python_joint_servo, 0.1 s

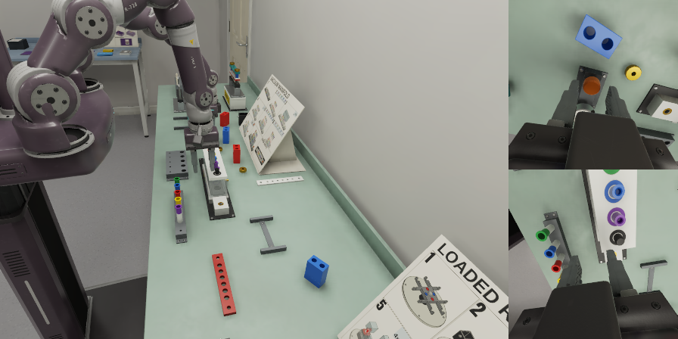R joints -21 39 16 113 -2 12 -62, 384 -66 938, 1 0 -100, 100 -10 1, 39. L joints 19 46 49 50 0 36 -20, 494 335 871, 0 0 -100, -2 -100 0, 42. Torso joints 809. Base. Camera 241 -871 1436, 30 79 -53, 94 -34 4
right.servo_j([-0.365, 0.681, 0.271, 1.974, -0.031, 0.202, -1.077])
right.gripper.move(0.039)
left.servo_j([0.326, 0.803, 0.847, 0.870, 0.003, 0.620, -0.347])
left.gripper.move(0.042)
torso.move(0.809)
base.move(0.000, 0.000, 0.000)

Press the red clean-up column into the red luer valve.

right.servo_j([-0.374, 0.658, 0.337, 2.098, -0.056, 0.041, -1.042])
right.gripper.move(0.040)
left.servo_j([0.327, 0.801, 0.874, 0.833, 0.007, 0.633, 0.081])
torso.move(0.810)
